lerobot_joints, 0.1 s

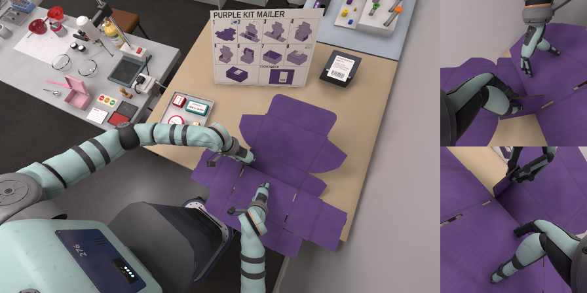R joints 10 27 -27 111 34 -81 50, 427 -176 814, 1 0 -100, 98 19 1, 81, tips 13 -11 103, 18 89 104, 4 88 105. L joints 56 18 -55 77 77 -66 8, 491 -61 882, 1 0 -100, -38 92 0, 0, tips 10 -30 104, 18 -39 104, 4 -42 105. Torso joints 305. Base. Camera 346 -177 1623, 17 29 -94, 62 -77 -13
{"right_j1.pos": 10.4, "right_j2.pos": 27.5, "right_j3.pos": -26.8, "right_j4.pos": 110.9, "right_j5.pos": 34.1, "right_j6.pos": -80.7, "right_j7.pos": 50.1, "right_grip.pos": 100, "right_thumb_x.pos": 12.8, "right_thumb_y.pos": -11.1, "right_thumb_z.pos": 103.0, "right_index_x.pos": 17.7, "right_index_y.pos": 89.3, "right_index_z.pos": 104.1, "right_middle_x.pos": 4.1, "right_middle_y.pos": 87.7, "right_middle_z.pos": 105.3, "left_j1.pos": 56.5, "left_j2.pos": 18.4, "left_j3.pos": -55.2, "left_j4.pos": 76.9, "left_j5.pos": 76.5, "left_j6.pos": -65.6, "left_j7.pos": 7.7, "left_grip.pos": 0, "left_thumb_x.pos": 9.9, "left_thumb_y.pos": -29.9, "left_thumb_z.pos": 104.4, "left_index_x.pos": 18.0, "left_index_y.pos": -39.2, "left_index_z.pos": 104.4, "left_middle_x.pos": 3.5, "left_middle_y.pos": -42.2, "left_middle_z.pos": 104.9, "t1.pos": 304.8, "forward.pos": 0.0, "left.pos": 0.0, "turn_left.pos": 0.0}

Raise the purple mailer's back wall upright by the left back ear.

{"right_j1.pos": 11.2, "right_j2.pos": 27.3, "right_j3.pos": -26.9, "right_j4.pos": 108.8, "right_j5.pos": 36.1, "right_j6.pos": -81.5, "right_j7.pos": 49.7, "right_grip.pos": 100, "right_thumb_x.pos": 12.3, "right_thumb_y.pos": -10.9, "right_thumb_z.pos": 102.5, "right_index_x.pos": 17.8, "right_index_y.pos": 89.0, "right_index_z.pos": 104.3, "right_middle_x.pos": 4.1, "right_middle_y.pos": 86.6, "right_middle_z.pos": 107.3, "left_j1.pos": 54.6, "left_j2.pos": 16.7, "left_j3.pos": -57.0, "left_j4.pos": 78.9, "left_j5.pos": 71.3, "left_j6.pos": -65.0, "left_j7.pos": 13.4, "left_grip.pos": 0, "left_thumb_x.pos": 16.0, "left_thumb_y.pos": -43.8, "left_thumb_z.pos": 99.9, "left_index_x.pos": 17.1, "left_index_y.pos": -34.2, "left_index_z.pos": 102.4, "left_middle_x.pos": 3.5, "left_middle_y.pos": -37.5, "left_middle_z.pos": 102.2, "t1.pos": 304.2, "forward.pos": -0.1, "left.pos": 0.0, "turn_left.pos": 0.0}
